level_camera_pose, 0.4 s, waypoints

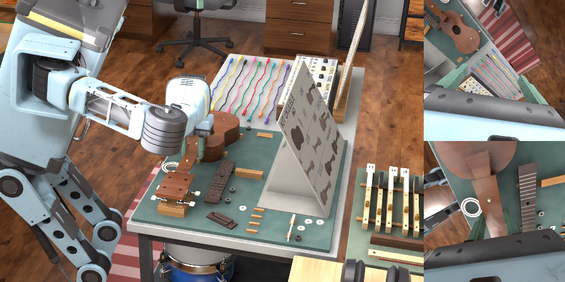R -44 993 1675, 0 100 0, 97 0 -24, 37. L -52 668 2068, 0 100 0, -39 0 92, 110. Base. Camera 1878, 1 49 87, 100 -1 0
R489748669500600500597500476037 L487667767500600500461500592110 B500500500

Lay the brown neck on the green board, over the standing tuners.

R489753669500600500597500475027
